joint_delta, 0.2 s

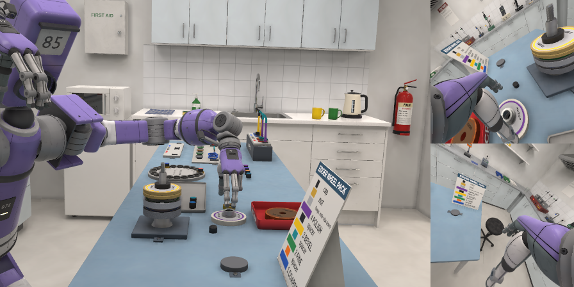R joints 38 132 45 114 -56 80 -132, 370 -198 364, 0 0 -100, 100 0 0, 96, tips 15 -12 123, 21 106 124, 4 106 125, -13 107 122. L joints 91 82 -50 94 113 -72 -41, 484 376 69, -2 -5 -100, -64 77 -2, 96, tips 16 12 123, 23 -105 125, 6 -106 125, -10 -40 66. Torso joints 347. Base. Camera 1038 -720 427, -47 87 -17, 88 48 3

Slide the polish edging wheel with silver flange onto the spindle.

R500500500499500501500500 L528500441480508524470500t500499500i500499500m500500500r500500500 B500500500
